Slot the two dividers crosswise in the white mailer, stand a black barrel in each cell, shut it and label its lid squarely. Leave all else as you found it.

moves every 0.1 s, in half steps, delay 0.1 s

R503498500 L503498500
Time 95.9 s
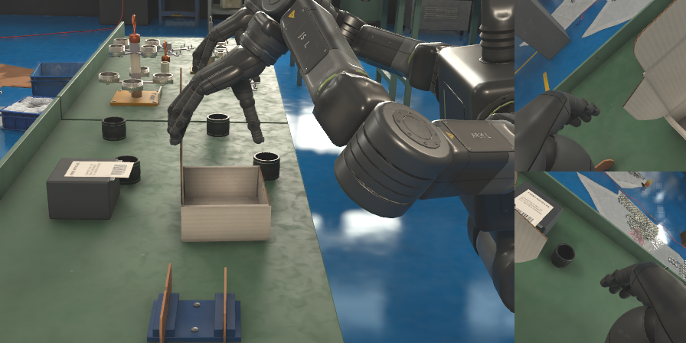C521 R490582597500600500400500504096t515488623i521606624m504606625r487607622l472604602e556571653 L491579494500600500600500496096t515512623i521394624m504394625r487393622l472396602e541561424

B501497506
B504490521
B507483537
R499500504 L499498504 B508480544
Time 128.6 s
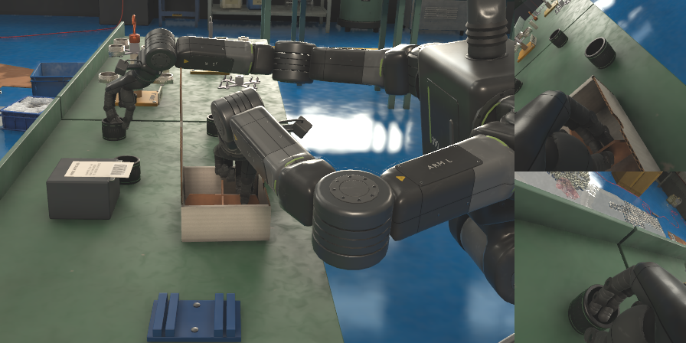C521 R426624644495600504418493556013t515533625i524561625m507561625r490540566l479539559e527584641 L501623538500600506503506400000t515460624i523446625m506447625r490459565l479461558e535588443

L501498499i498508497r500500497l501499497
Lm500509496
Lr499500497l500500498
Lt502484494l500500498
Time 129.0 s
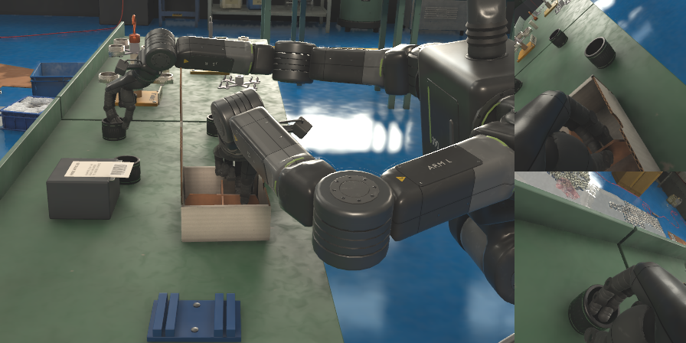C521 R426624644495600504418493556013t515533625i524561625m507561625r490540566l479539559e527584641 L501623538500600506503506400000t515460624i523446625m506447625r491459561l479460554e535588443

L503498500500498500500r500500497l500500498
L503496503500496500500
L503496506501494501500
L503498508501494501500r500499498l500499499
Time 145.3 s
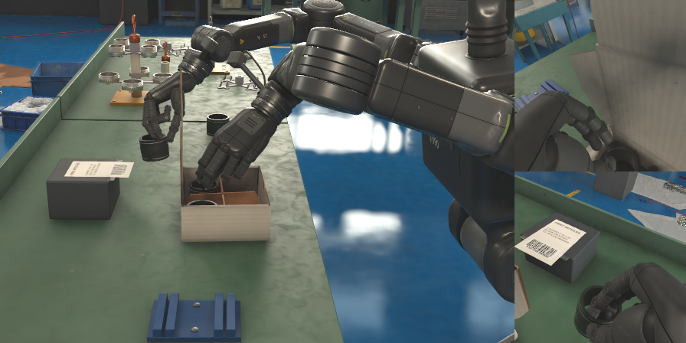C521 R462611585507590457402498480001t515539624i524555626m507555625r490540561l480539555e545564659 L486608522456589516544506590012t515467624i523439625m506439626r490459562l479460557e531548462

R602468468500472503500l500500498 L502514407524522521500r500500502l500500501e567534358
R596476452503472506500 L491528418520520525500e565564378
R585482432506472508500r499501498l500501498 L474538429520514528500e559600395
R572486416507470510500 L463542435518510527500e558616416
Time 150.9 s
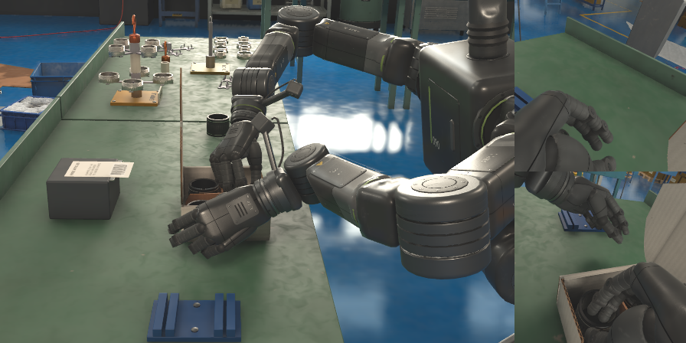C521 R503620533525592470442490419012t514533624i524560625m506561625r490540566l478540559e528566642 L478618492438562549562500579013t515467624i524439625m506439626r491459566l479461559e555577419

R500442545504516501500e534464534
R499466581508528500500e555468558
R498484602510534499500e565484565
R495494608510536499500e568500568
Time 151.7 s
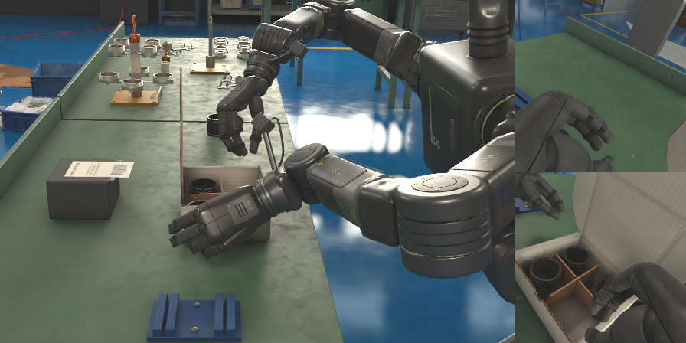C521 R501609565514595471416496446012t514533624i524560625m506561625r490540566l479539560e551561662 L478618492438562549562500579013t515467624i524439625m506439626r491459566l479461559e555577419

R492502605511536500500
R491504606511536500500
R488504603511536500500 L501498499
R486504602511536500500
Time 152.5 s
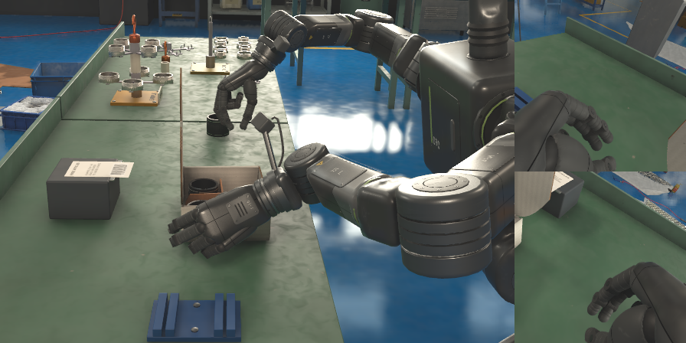C521 R495611610502598482400501496012t514533624i524560625m506561625r490540566l479539560e575572674 L478618492438562549562500579013t515467624i524439625m506439626r491459566l479461559e555577419

R488506589510536501500
R489506585511536500500
R489506582513536501500
R489506576513536501500
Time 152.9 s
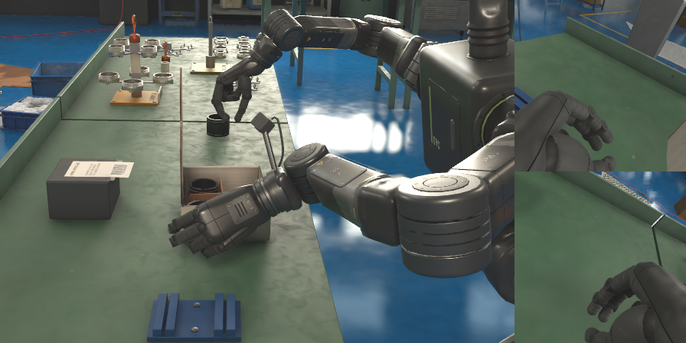C521 R492613629498599489403500523012t514533624i524560625m506561625r490540566l479539560e581575675 L478618492438562548562500579013t515467624i524439625m506439626r491459566l479461559e555577419

R489506574511536500500
R490506569510536501500
R493504564510534501500
R493504555510532501500
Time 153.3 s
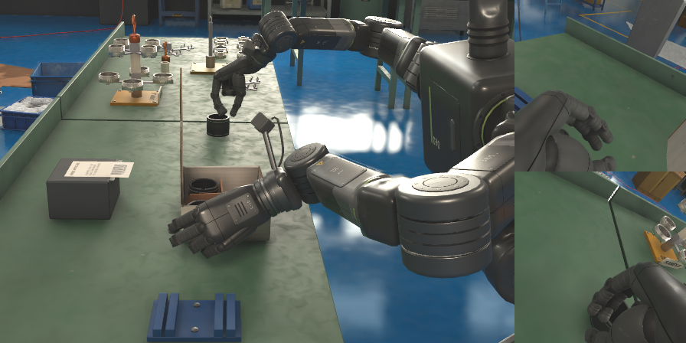C521 R489615646495600497412497547012t514533624i524560625m506561625r490540566l479539560e581575676 L478618492438562548562500579013t515467624i524439625m506439626r491459566l479461559e555577419

R496502541508524500500
R499500527506516500500
R500498511503508500500
hold
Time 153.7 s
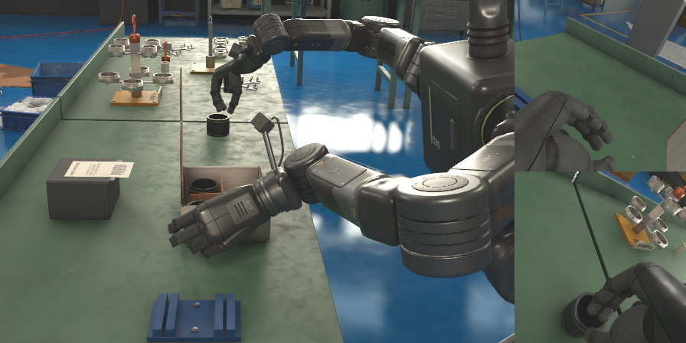C521 R488616656495600503422494562012t514533624i524560625m506561625r490540566l479539560e580575675 L478618492438562548562500579013t515467624i524439625m506439626r491459566l479461559e555577419

R501496499
hold
R503498497
R503508497
R503518497
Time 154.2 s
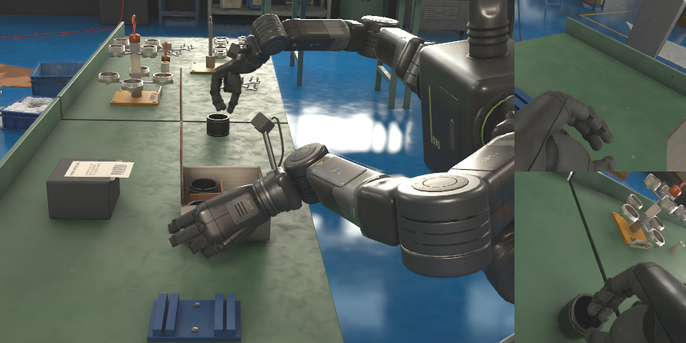C521 R487616656495600504423494563012t514533624i524560625m506561625r490540566l479539560e580575675 L478618492438562548562500579013t515467624i524439625m506439626r491459566l479461559e555577419

R503524497
R503526497
R501522499
R501516499
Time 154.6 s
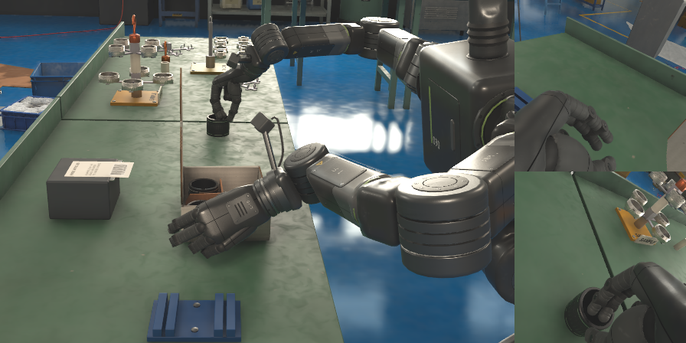C521 R487622656495600504423494563012t514533624i524560625m506561625r490540566l479539560e580576675 L478618492438562548562500579013t515467624i524439625m506439626r491459566l479461559e555577419

R501508499
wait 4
R503496497
R501494496
hold
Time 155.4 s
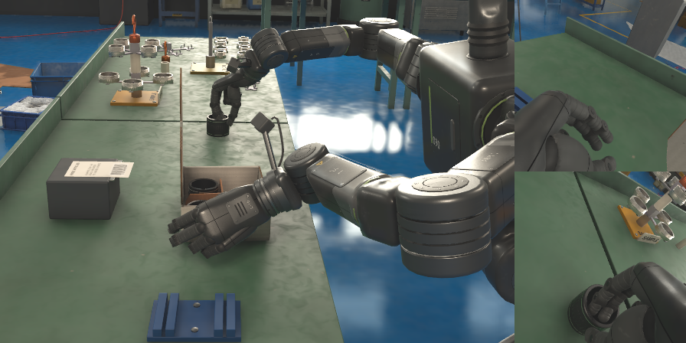C521 R487624656495600504423494563012t514533624i524560625m506561625r490540566l479539560e580576675 L478618492438562548562500579013t515467624i524439625m506439626r491459566l479461559e555577419

R503496497
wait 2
Rt501505500i500495500m500495500
R501498499
Rt500505500i500494500m500495500
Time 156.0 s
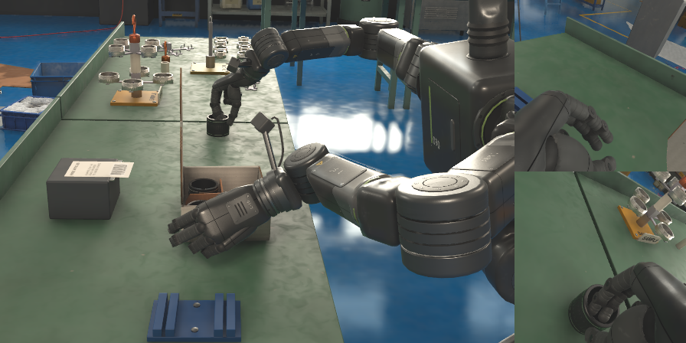C521 R487624656495600504423494563011t515534624i524560626m506560625r490540566l479539560e580576675 L478618492438562548562500579013t515467624i524439625m506439626r491459566l479461559e555577419

Rt500501500i500495500m500495500
Rt500502499i500498499m500499499
R501496499t501509497i499496498m500497498r500500499l500501499
R503480497t502516494i498495497m499495496r500500497l500500497
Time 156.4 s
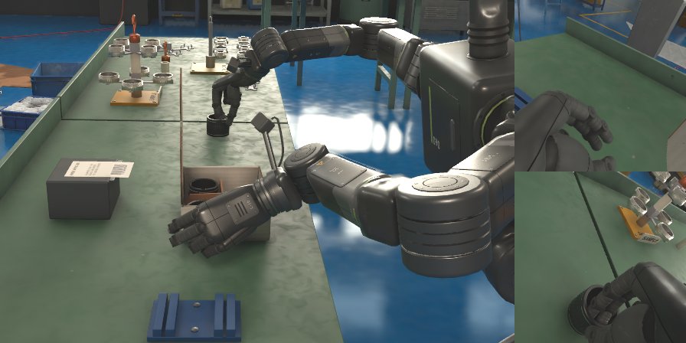C521 R487624656495600504423494563004t515536625i524555626m506555626r490540566l479539560e580576675 L478618492438562548562500579013t515467624i524439625m506439626r491459566l479461559e555577419

R504460490497500500500t502519493i498493497m499492496l501500497
R513452462489498500500t502517494i498492497r500500497l501500497
R522454429480494497500r500500497l501501497
R529460408475492494500
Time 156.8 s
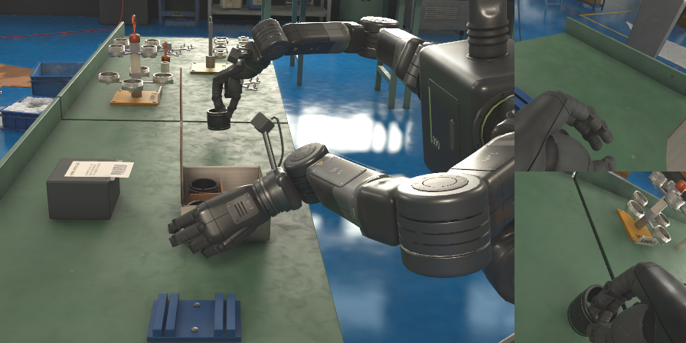C521 R488618653495600500422496563002t515539624i524555625m506556625r490540563l479539557e579575675 L478618492438562548562500579013t515467624i524439625m506439626r491459566l479461559e555577419

R534466401473494493500r500500497l500500498
R539468398476496493500r500500497l500500498
R542466401480496492500
R545464401483498492500
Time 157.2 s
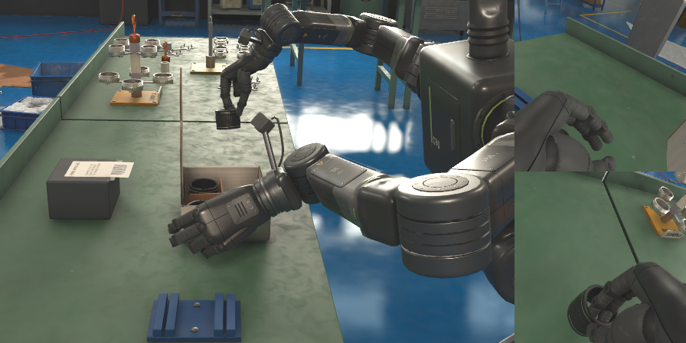C521 R495611632500598483420510559002t515539624i524555625m506556625r491540559l479540554e577573675 L478618492438562548562500579013t515467624i524439625m506439626r491459566l479461559e555577419

R546464402486500492500r499501498l500501498e465470487 Le500500500
R548464401489502492500
R545462401491504492500
R543464397496506493500t502515494r500502499l500501499
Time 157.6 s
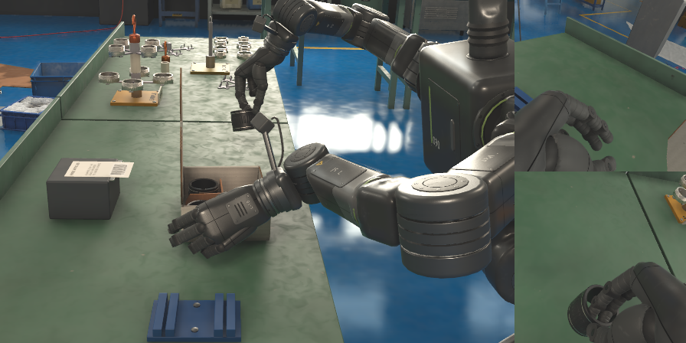C521 R505604611505596472421521557002t515539624i524555625m506556625r490541557l479541552e569568672 L478618492438562548562500579013t515467624i524439625m506439626r491459566l479461559e555577419

R541466394500506494500
R533472390507510496500e404426427
R526478385513512499500e396414400
R512488383518514501500e400404370
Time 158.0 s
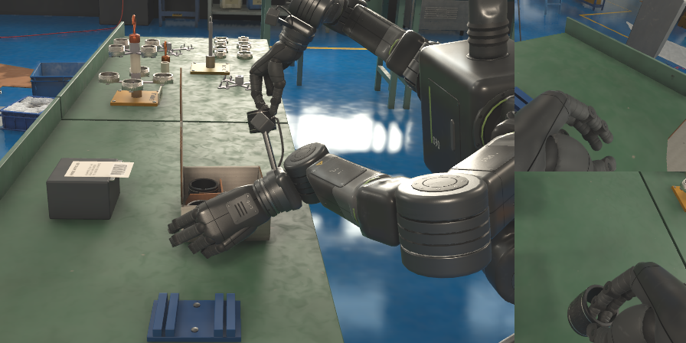C521 R513597589508596472425524562002t515539624i524555625m506556625r490542556l478542551e551555661 L478618492438562548562500579013t515467624i524439625m506439626r491459566l479461559e555577419

R500498381523516506500e417390342
R484510388527518510500e438398323
R471520395530518513500e458416312
R464526408531516514500e475440315
